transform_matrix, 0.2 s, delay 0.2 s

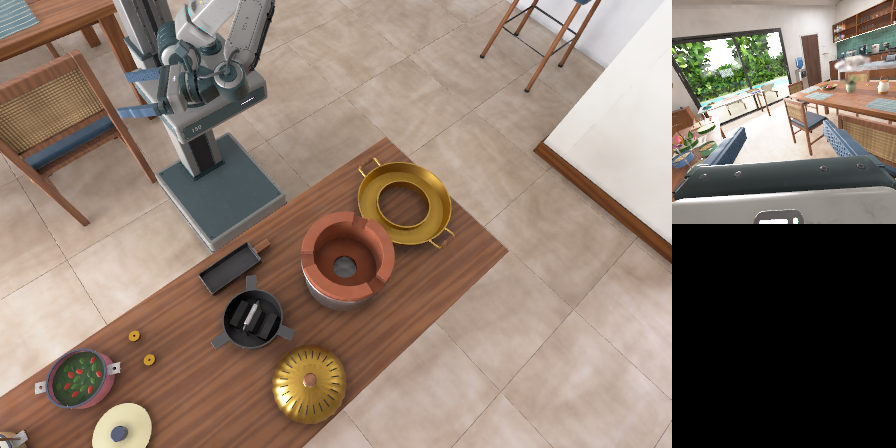R 320 -227 460, -52 -85 -8, -84 53 -14, 110. Base. Camera 1070 -340 1143, -30 34 -89, 65 76 7
matrix: -0.160 -0.838 -0.522 0.320 0.011 0.528 -0.849 -0.227 0.987 -0.142 -0.076 0.460; gripper: 0.110
base: 0.000 0.000 0.000

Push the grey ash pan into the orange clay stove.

matrix: -0.003 -0.896 -0.444 0.388 0.021 0.443 -0.896 -0.234 1.000 -0.012 0.017 0.411
